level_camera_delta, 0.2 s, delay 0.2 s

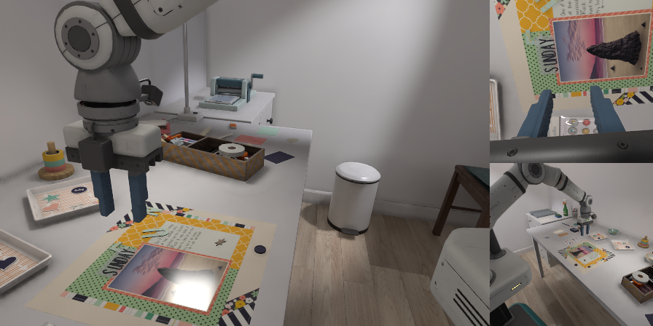R -160 241 384, 0 100 0, 97 0 -25, 41. Camera 1106, 2 39 92, 100 -4 0

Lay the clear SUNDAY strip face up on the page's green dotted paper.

done
